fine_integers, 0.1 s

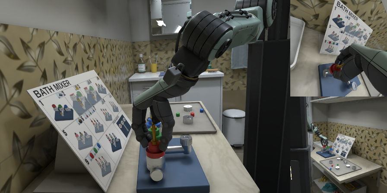R 750 -135 120, 0 0 -100, -5 -100 0, 27, tips 19 33 148, 31 78 150, 8 79 150, -13 51 68. Base. Camera 1104 140 337, -75 -62 -23, -63 78 -7
75048,-13505,11963,-31377,805,60,2671,1934,3272,14848,3082,7843,14972,798,7863,14987,-1349,5140,6772,0,0,0

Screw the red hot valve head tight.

74974,-13466,11892,-31359,-1534,55,2992,1978,3039,14850,3085,8102,14976,798,8116,14989,-1344,5057,6823,4,2,1
